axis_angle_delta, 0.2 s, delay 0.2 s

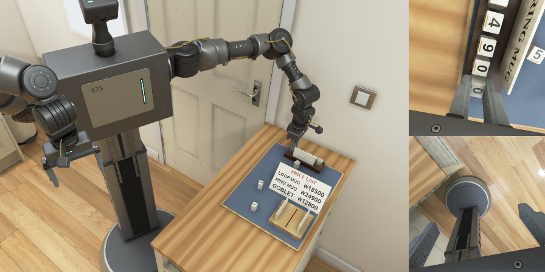R 335 -192 432, 0 0 -100, 0 -100 0, 110. L 263 694 58, -1 0 -100, 39 -92 0, 17. Base. Camera 1027 -174 1129, -65 35 -68, 47 88 0

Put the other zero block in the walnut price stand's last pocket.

right position: 0.0 0.0 0.0
left position: 0.0 0.1 -0.9; rotation: 0.91 -0.42 0.02 0.1; gripper: 0.0
base: 0.0 0.0 0.0
